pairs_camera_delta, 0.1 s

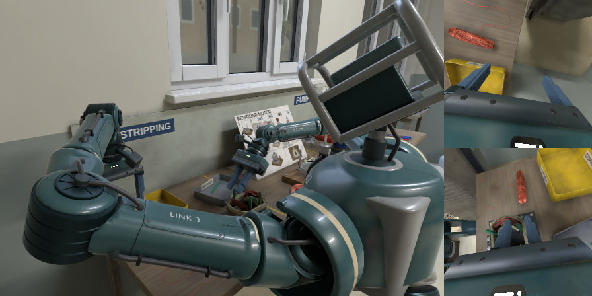R 41 125 854, -53 82 -23, -68 -24 69, 28. L -248 134 632, 0 95 32, -73 22 -65, 110. Base. Camera 521, 0 -95 -32

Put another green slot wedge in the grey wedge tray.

R: position x=+0 y=+15 z=+3 grip=-28 | L: position x=+0 y=+0 z=+0
